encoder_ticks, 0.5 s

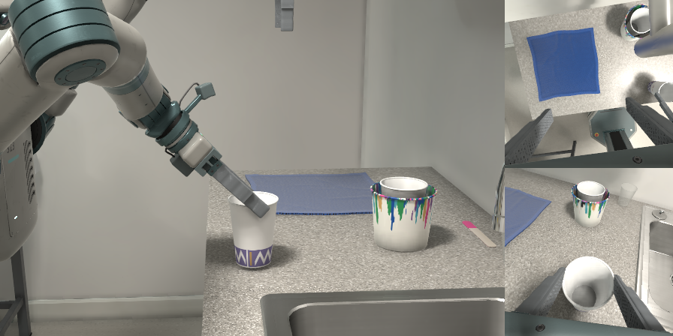R joints 134 38 -121 139 -118 63 -82, 568 -137 122, 69 14 -71, 21 -98 0, 81. L joints 142 7 -140 39 -30 111 -161, 651 183 411, 0 0 -100, 0 -100 0, 128. Torso joints 598. Camera 514 -1240 475, 5 97 -26, 100 -5 -1
3569,2483,673,3633,710,2761,1113,81,3666,2124,456,2486,1707,3310,218,128,598

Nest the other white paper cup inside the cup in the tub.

3681,2482,712,3509,934,2730,921,78,3665,2125,456,2487,1707,3309,218,128,598
